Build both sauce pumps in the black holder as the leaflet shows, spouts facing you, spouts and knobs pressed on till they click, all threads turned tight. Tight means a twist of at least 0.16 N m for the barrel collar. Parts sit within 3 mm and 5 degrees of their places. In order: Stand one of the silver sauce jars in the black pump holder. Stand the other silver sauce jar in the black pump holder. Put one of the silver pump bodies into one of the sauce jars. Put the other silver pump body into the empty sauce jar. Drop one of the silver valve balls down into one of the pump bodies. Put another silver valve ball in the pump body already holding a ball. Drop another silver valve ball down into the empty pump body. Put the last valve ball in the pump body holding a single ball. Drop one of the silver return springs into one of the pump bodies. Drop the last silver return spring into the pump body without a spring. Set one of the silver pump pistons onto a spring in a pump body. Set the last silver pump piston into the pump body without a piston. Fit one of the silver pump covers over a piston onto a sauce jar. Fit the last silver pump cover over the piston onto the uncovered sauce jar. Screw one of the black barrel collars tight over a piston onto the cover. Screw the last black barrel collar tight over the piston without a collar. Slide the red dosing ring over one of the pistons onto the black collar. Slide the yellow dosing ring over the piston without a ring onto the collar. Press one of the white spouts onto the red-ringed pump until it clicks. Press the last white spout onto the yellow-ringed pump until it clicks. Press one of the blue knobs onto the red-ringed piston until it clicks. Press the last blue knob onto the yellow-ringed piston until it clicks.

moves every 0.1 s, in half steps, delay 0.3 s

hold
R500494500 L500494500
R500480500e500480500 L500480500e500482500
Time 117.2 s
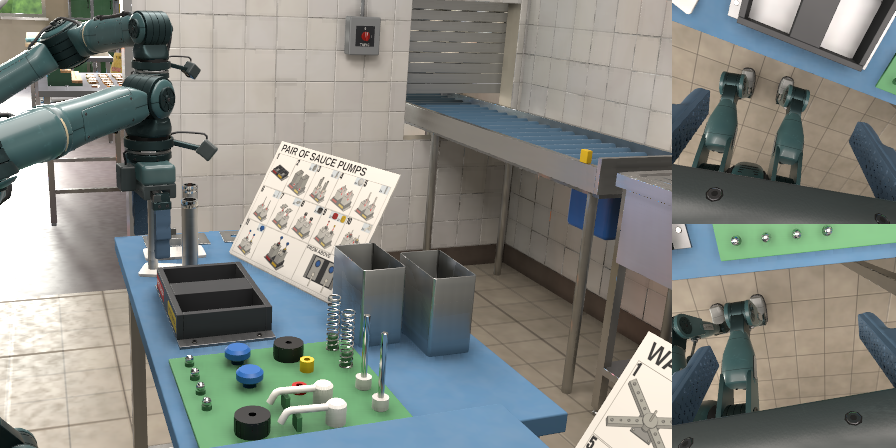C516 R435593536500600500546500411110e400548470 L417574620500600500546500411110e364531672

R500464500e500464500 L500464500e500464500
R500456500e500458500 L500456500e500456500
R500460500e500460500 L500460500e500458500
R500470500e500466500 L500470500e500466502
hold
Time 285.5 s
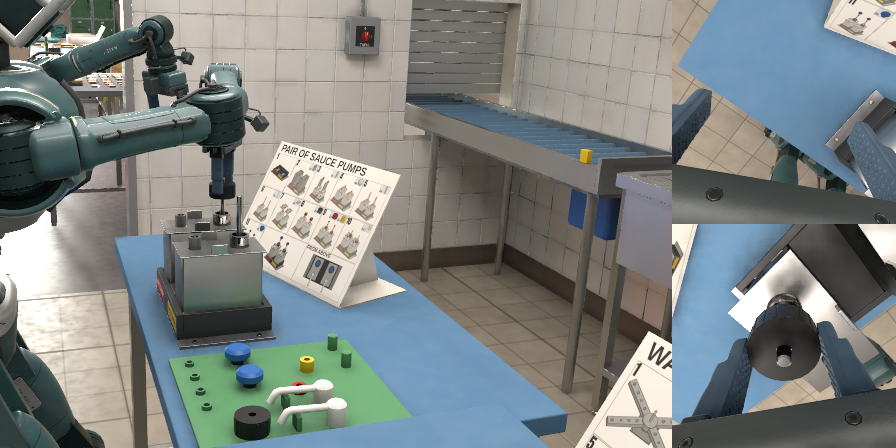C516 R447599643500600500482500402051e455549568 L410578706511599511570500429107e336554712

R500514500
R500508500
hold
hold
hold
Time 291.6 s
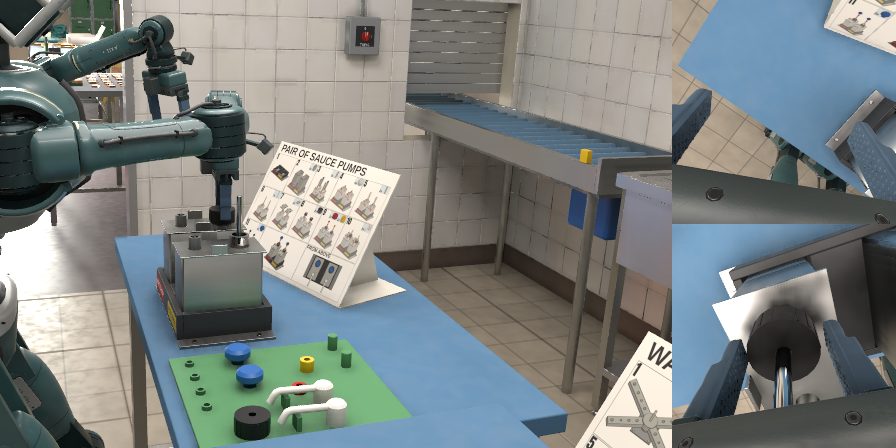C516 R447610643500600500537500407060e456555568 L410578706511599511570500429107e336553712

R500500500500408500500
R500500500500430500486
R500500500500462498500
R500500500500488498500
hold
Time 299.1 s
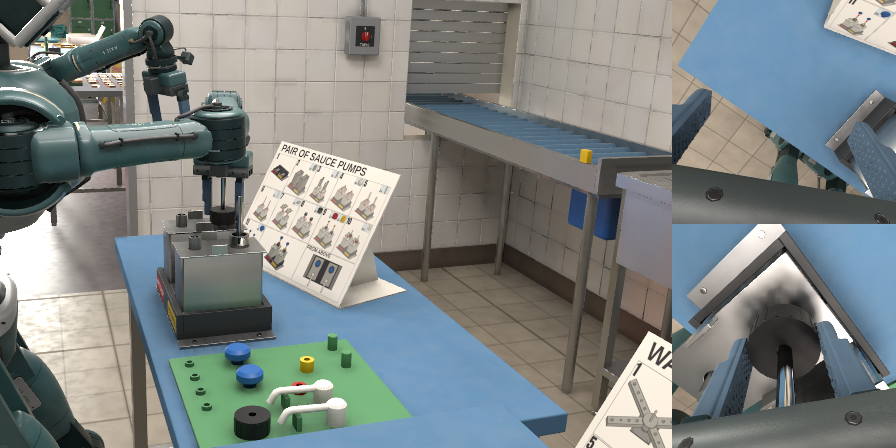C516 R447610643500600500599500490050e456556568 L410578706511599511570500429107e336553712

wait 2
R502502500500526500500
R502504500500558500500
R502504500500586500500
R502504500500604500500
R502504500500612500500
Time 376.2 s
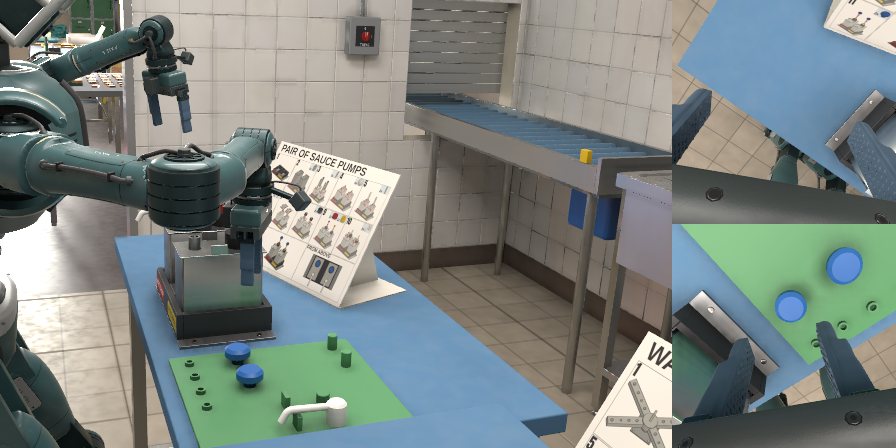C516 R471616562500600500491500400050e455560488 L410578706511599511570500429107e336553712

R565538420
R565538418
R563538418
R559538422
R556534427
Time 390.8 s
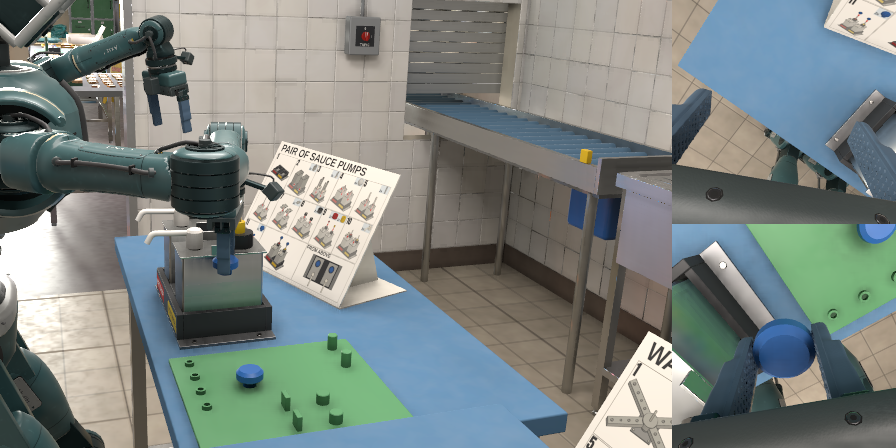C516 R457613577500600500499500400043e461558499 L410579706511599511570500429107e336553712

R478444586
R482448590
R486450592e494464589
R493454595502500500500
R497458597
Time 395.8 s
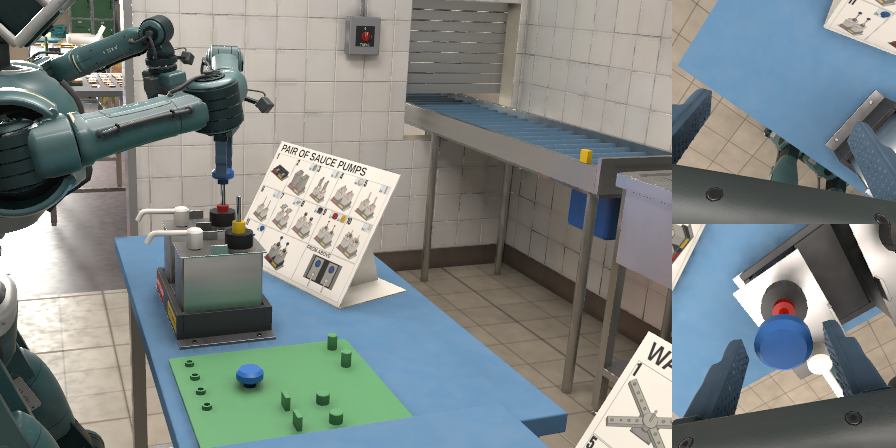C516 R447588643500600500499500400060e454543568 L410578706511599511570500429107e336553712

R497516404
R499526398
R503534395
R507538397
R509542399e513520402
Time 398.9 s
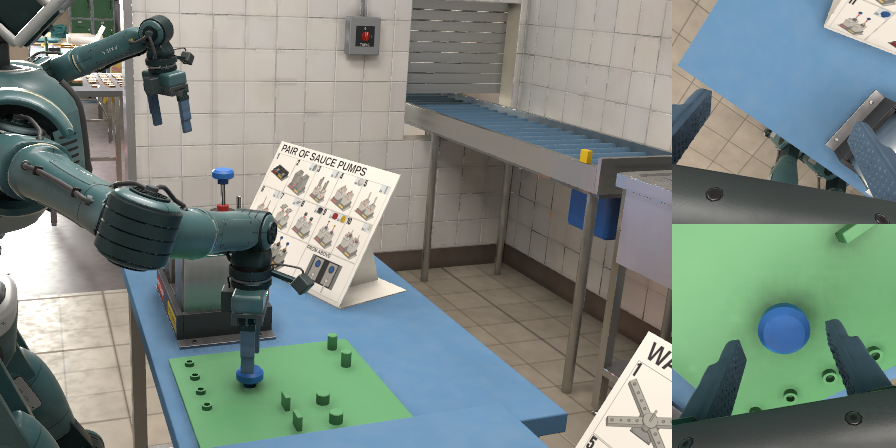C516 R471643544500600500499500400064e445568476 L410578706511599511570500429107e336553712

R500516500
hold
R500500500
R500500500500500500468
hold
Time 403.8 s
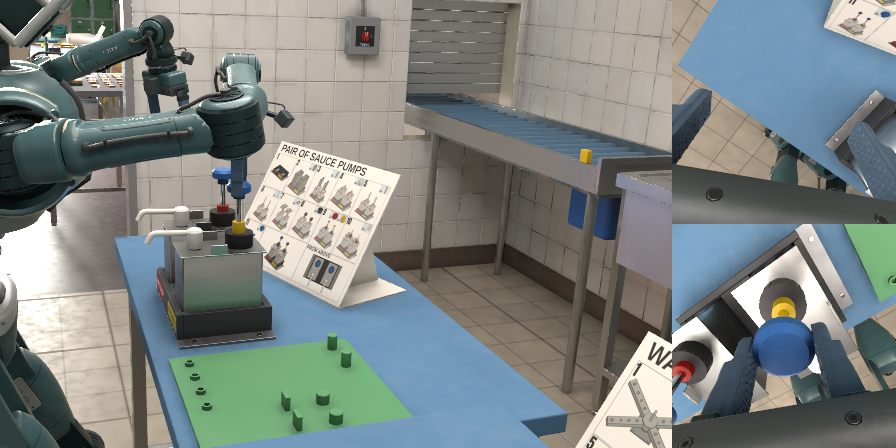C516 R459590608500600500499500400043e465546533 L410579706511599511570500429107e336553712

R500514500
R500520500
R500524500
hold
hold
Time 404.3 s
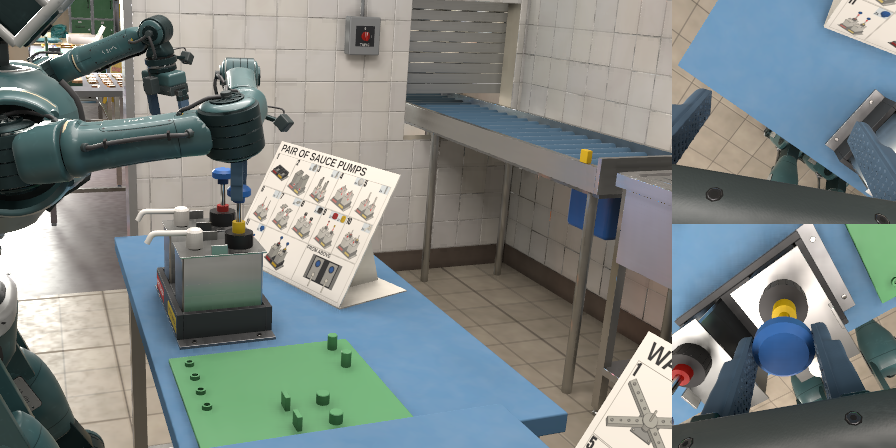C516 R459592608500600501499501400043e465547533 L410578706511599511570500429107e336553712

R500514500
R500506500
R500504500
R500504500500500500517
hold
hold
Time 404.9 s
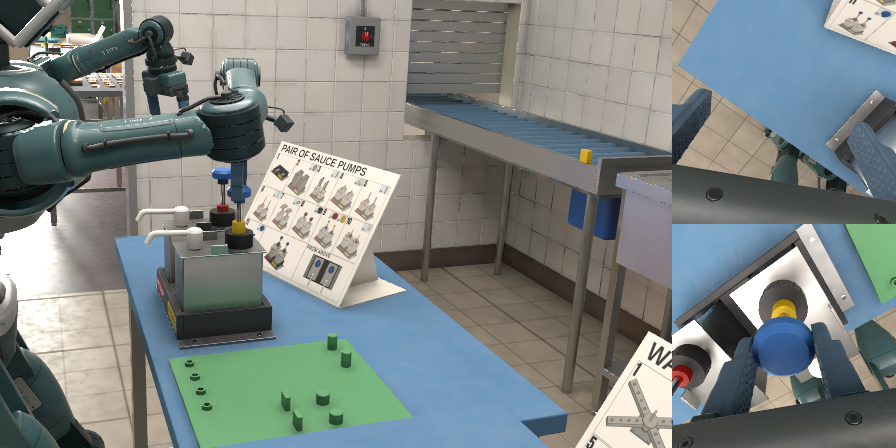C516 R459592608500600500499500400043e465547533 L410579706511599511570500429107e336554712

hold
R500496500
R500482500
R500466500
R500446496
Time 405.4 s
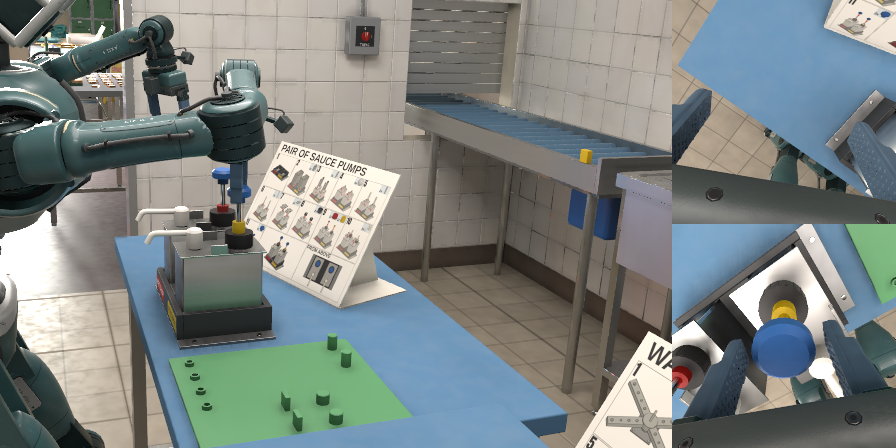C516 R459592608500600500499500400060e465547533 L410578706511599511570500429107e336553712

R503432490
R509434467e489452471
R515442442500500500540e487448443
R519456424500498500540e487466427
R522472416500500502540e484476417
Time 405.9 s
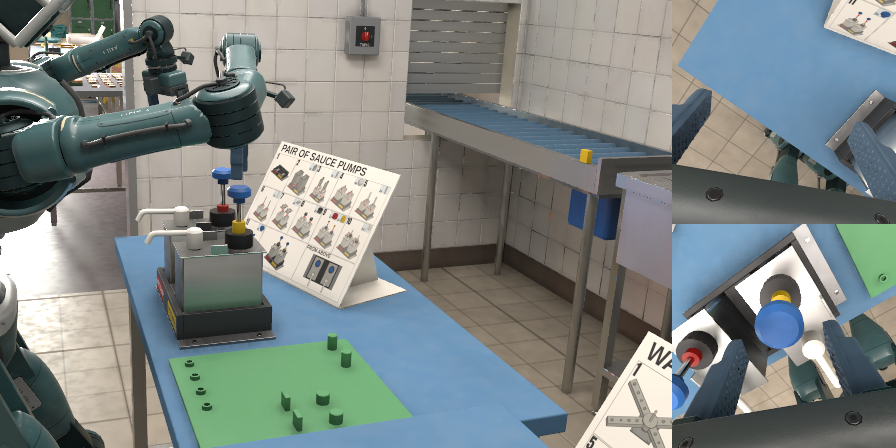C516 R459579606500600500499500400060e464542533 L410579706511599511570500429107e336553712

R522484416500500502539e483486419
R521490422e483500427
R515494440
R511496461
R506500481
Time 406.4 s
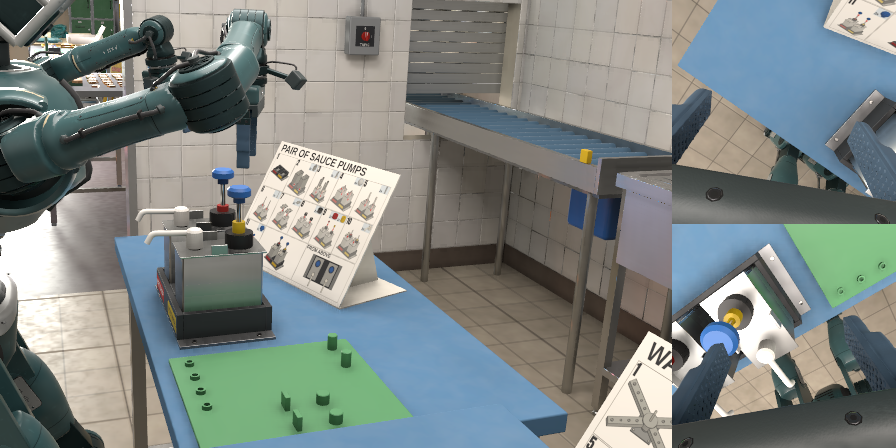C516 R465570585499600501500501400094e460533513 L410579706511599511570500429107e336553712

hold
R500500500
hold
hold
hold
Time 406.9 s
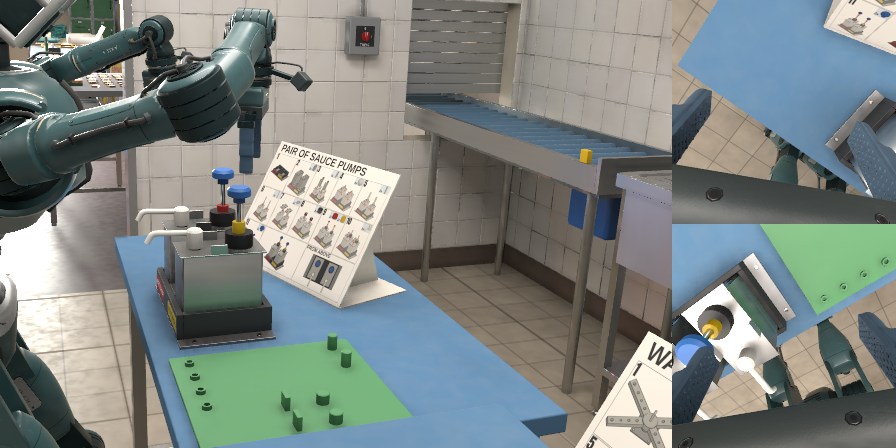C516 R467570577499600500500500400110e458534505 L410578706511599511570500429107e336554712

hold
hold
hold
hold
hold
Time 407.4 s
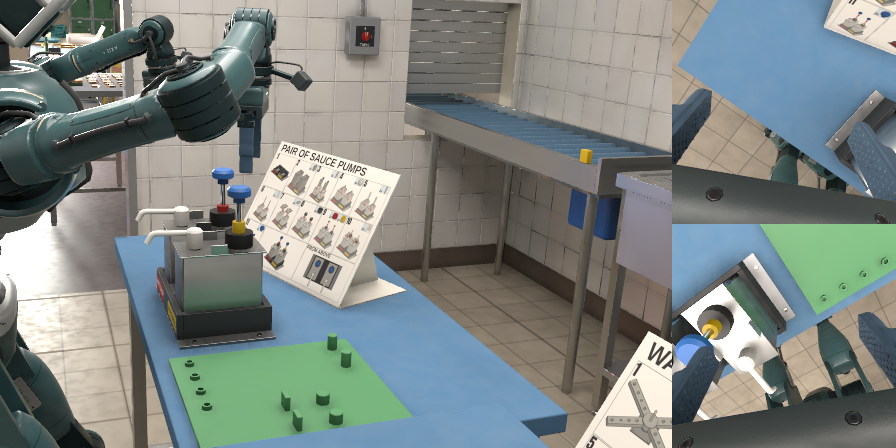C516 R467570577499600500500500400110e458534505 L410578706511599511570500429107e336554712

hold
hold
hold
hold
hold
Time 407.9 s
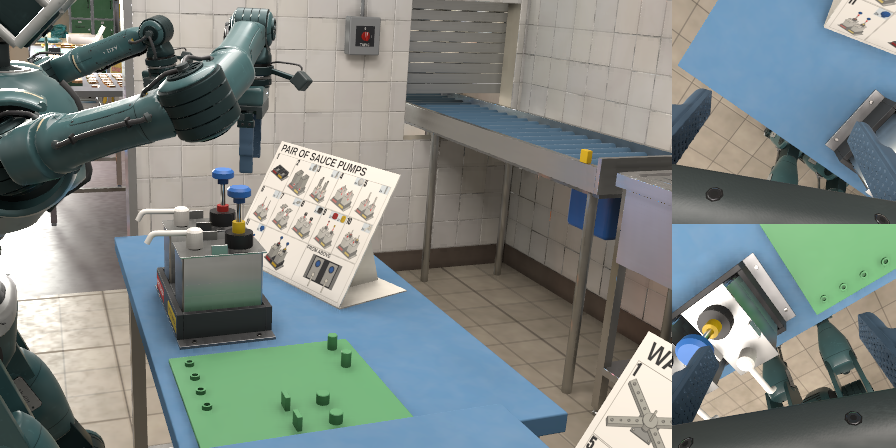C516 R467570577499600500500500400110e458534505 L410578706511599511570500429107e336554712

done
